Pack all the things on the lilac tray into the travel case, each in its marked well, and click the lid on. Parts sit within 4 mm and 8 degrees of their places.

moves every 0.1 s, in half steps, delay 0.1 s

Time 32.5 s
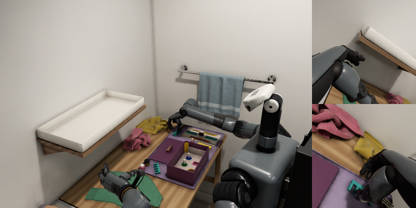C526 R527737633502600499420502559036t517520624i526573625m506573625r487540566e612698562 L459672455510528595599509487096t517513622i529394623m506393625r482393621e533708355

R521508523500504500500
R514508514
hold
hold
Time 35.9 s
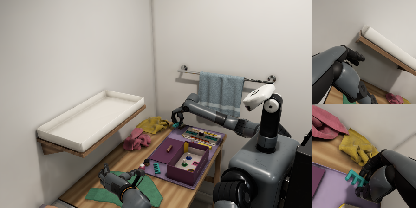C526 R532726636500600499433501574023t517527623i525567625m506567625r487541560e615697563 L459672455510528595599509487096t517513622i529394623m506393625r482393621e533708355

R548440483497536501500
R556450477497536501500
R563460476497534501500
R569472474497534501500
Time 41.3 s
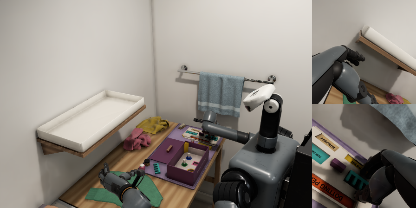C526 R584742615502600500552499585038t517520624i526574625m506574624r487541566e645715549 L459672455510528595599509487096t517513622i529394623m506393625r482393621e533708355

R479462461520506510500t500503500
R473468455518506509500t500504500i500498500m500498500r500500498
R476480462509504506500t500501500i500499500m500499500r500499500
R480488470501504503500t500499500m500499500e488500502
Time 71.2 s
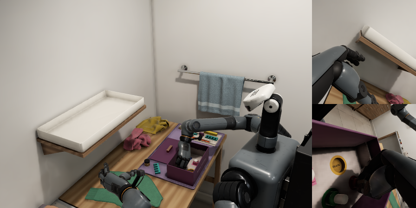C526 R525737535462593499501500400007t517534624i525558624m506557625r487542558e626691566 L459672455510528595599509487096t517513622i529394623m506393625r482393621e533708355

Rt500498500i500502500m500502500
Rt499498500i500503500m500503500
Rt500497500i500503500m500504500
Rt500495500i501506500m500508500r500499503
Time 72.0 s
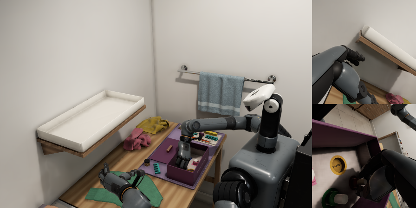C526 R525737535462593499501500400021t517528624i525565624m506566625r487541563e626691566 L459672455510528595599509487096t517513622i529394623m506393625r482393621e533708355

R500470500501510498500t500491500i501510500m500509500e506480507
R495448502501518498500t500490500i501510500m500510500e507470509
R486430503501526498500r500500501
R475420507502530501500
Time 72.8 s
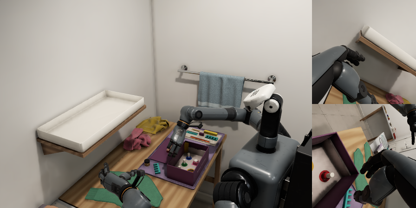C526 R514713540464593512466499406042t517517624i526576624m506577625r487540567e624681569 L459672455510528595599509487096t517513622i529394623m506393625r482393621e533708355

R420478533490532503500
R418496534492534503500e445498493
R417516536492534503500e448502490
R424534534491532501500
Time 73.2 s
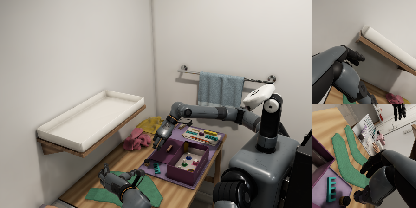C526 R497709547467593514444492418042t517517624i526576624m506577625r487540567e612680568 L459672455510528595599509487096t517513622i529394623m506393625r482393621e533708355

R436548530491530496500
R447558524493530491500
R458564518493530484500
R471564514494528483500
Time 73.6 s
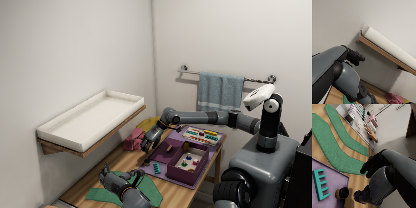C526 R484720554475596515426491433042t517517624i526576624m506577625r487540567e601683564 L459672455510528595599509487096t517513622i529394623m506393625r482393621e534708355

R480560512496524483500
R488552508498520484500
R496536505499514487500
R499520502501508492500
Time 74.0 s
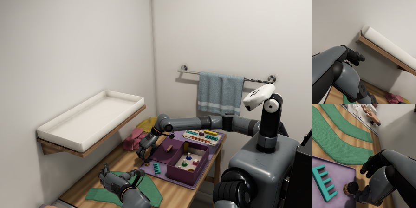C526 R480732556491599514415500447042t517517624i526576624m506577625r487540567e593685560 L459672455510528595599509487096t517513622i529394623m506393625r482393621e534708355

R500508500501504498500
hold
hold
R499518504
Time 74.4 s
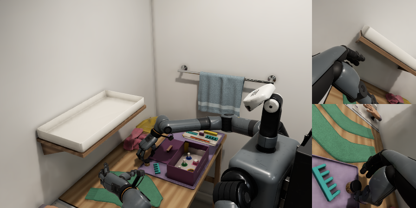C526 R480734556493599515414501450042t517517624i526576624m506577625r487540567e592685559 L459672455510528595599509487096t517513622i529394623m506393625r482393621e534708355

R496536505
R496540505
R498532506
R499518504
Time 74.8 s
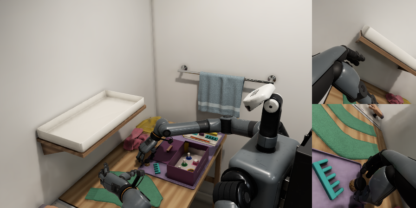C526 R480741557493599515414501450042t517517624i526576624m506577625r487540567e591688558 L459672455510528595599509487096t517513622i529394623m506393625r482393621e534708355

hold
hold
Rt500504500i500498500m500497500
Rt500506500i500496500m500494500
Rt500506500
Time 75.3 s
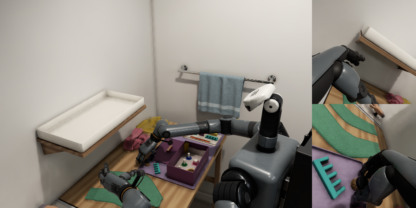C526 R480742557493599515414501450040t517519624i526575624m506575625r487540567e591689558 L459672455510528595599509487096t517513622i529394623m506393625r482393621e534708355

Rt500505500i500496500m500494500
Rt500504500i500496500m500494500
Rt500504500i500496500m500494500
Rt500504500i500496501m500494500
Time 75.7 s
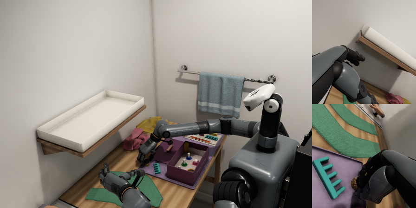C526 R480742557493599515414501450028t517525624i526570624m506568625r487540567e591689558 L459672455510528595599509487096t517513622i529394623m506393625r482393621e534708355

Rt500500499i500496500m500499499
Rt501504499i500499500m500498499
Rt501508498i500498499m500496498r500500497
R500498500t501510498
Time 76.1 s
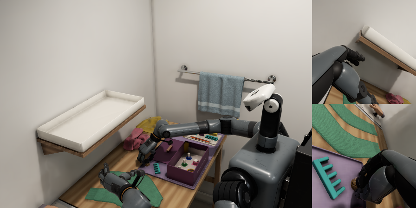C526 R480742557493599515414501450026t517524624i525568625m506566625r487540567e591689558 L459672455510528595599509487096t517513622i529394623m506393625r482393621e534708355

R500486500i500497499r500500497
R500470500r500500497
R501466498m500495499r500500497
R501472498r500500497
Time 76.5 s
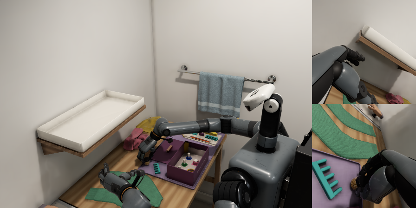C526 R479738557493599515414501450025t517526623i526569625m506566625r487540563e591688558 L459672455510528595599509487096t517513622i529394623m506393625r482393621e534708355

R500484500e500488504
Rr500500497e503490503
hold
hold
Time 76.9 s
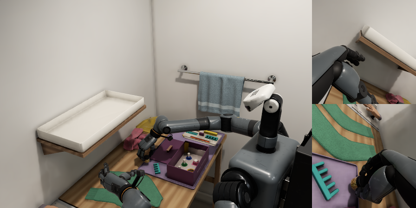C526 R479735557493599515414501450025t517526623i526569625m506566625r487540559e591685559 L459672455510528595599509487096t517513622i529394623m506393625r482393621e533708355

Rr500501498
hold
hold
R500502500r500502499
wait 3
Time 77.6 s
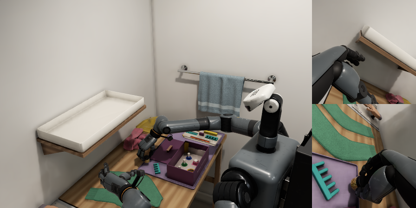C526 R479735557493599515414501450025t517526623i526569625m506566625r486543556e591685559 L459672455510528595599509487096t517513622i529394623m506393625r482393621e533708355

R503478499498498499500
R510454497498494499500
R527434491497488497500
R545428484496484494500
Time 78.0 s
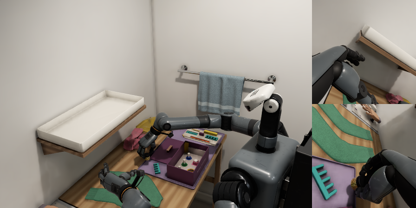C526 R481729557493599513415501447025t517526623i526569625m506566625r486543556e591683560 L459672455510528595599509487096t517513622i529394623m506393625r482393621e533708355

R565434478496482494500
R579448474496482494500
R590464469496482494500
R594476469495482496500e573490523
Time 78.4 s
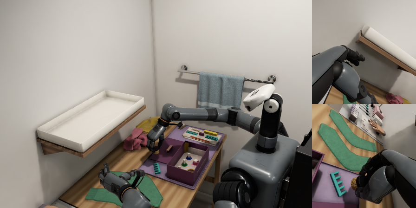C526 R495716551495599510423503436025t517526623i526569625m506566625r486543556e600679565 L459672455510528595599509486096t517513622i529394623m506393625r482393621e533708355

R597488468493480495500e572490518
R598500466494480493500
R597512468494482493500
R594522469494482493500
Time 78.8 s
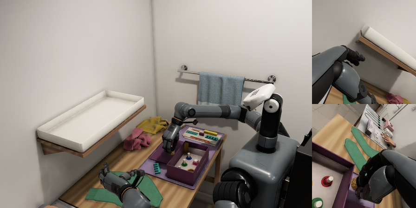C526 R516714544497600506433502426025t517526623i526569625m506566625r486543556e617678569 L459672455511528595599509486096t517513622i529394623m506393625r482393621e533708355

R590536469493482495500t500507499
R583550471493482495500
R565564478493482495500
R543572485495484496500
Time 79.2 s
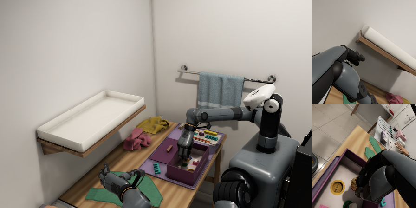C526 R535722537499600502443501418025t517526624i525569624m506566625r486543556e632679569 L459672455510528595599509486096t517513622i529394623m506393625r482393621e533708355

R523564492497488497500
R508546497e499510497
R500524500
hold
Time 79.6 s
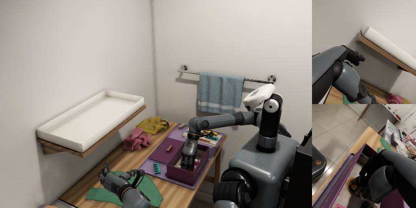C526 R539735536501600500450500414025t517526624i525569624m506566625r486543556e636683567 L459672455510528595599509487096t517513622i529394623m506393625r482393621e533708355

hold
hold
R498504499
R497510497501502498500
R499512497
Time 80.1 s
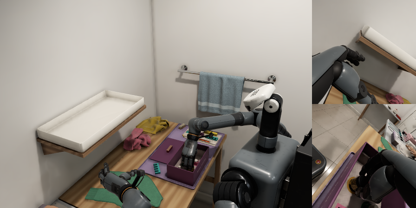C526 R539736536501600500449500414025t517526624i525569624m506566625r486543556e636684567 L459672455510528595599509487096t517513622i529394623m506393625r482393621e534708355

R500510500
R497506503
R494502504499500502500
R499502502502500505500
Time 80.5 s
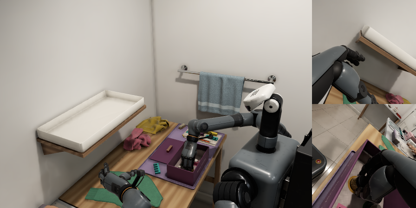C526 R538737536501600500449501414025t517526624i525569624m506566625r486543556e635685567 L459672455510528595599509487096t517513622i529394623m506393625r482393621e534708355

R503504497506500511500
R506504496509500514500
R505504498507500514500
R505506498506500511500
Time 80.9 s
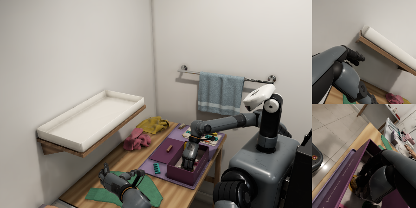C526 R539738535493600505449501414025t517526624i525569624m506566625r486543556e638685567 L459672455510528595599509486096t517513622i529394623m506393625r482393621e534708355

R505508498505500509500
R503508497503500508500
R503508499502500505500
hold
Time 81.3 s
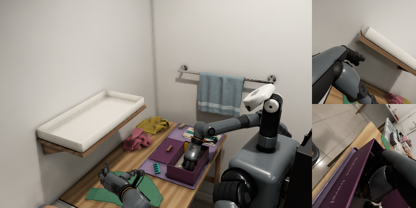C526 R539740535487599508449500414025t517526624i525569624m506566625r486543556e642685566 L459672455510528595599509487096t517513622i529394623m506393625r482393621e533708355

hold
hold
Rt500504499i500498500m500498499
Rt501500500i500499500m500499500
Rt500499500i500501500m500501500
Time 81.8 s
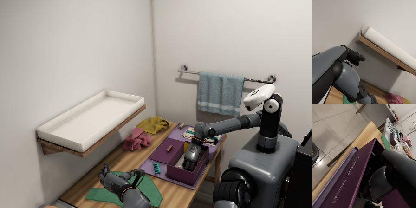C526 R540740535487599508449500414025t516525624i526569625m506566625r486543556e643685566 L459672455510528595599509487096t517513622i529394623m506393625r482393621e534708355

Rt500498500i500502500m500502500
Rt500498500i500503500m500503500
Rt500497500i500503500m500503500
Rt500495500i501506500m500508500r500499504
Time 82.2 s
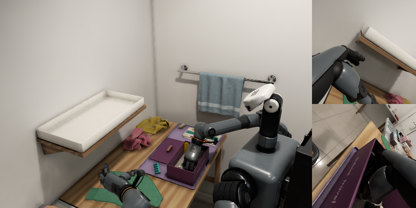C526 R539740535487599508449500414030t517523624i526571625m506568625r486543556e643685566 L459672455510528595599509487096t517513622i529394623m506393625r482393621e534708355

Ri500504500m500507499r500499505
Ri500502500r500499505
Rr500499505
Rr500499505
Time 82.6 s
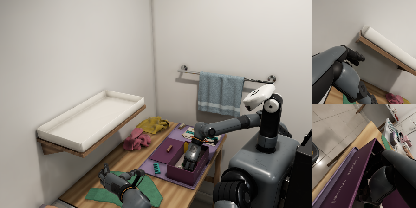C526 R539740535487599508449500414040t517519624i526575625m506575624r487542561e643685566 L459672455510528595599509487096t517513622i529394623m506393625r482393621e534708355

Rr500499504
R500488500499502502500r500499503
R500468500499508504500
R493444501499516504500r500500501
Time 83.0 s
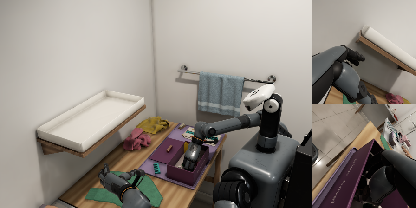C526 R539738535486599508447499415040t517518624i526575625m506576624r487540566e643684566 L459672455510528595599509487096t517513622i529394623m506393625r482393621e534708355

R483424504498524506500
R467416506497530507500
R451418510494532509500
R433430516493532508500
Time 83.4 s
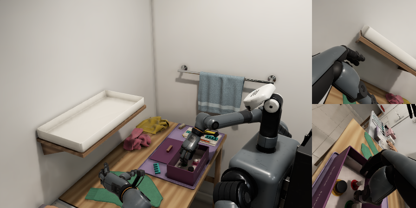C526 R534722536483598510432495427040t517518624i526575625m506576624r487540567e644679566 L459672455510528595599509487096t517513622i529394623m506393625r482393621e533708355

R421448520492532503500
R410470520491532501500
R405490522491532501500
R408514521493532501500
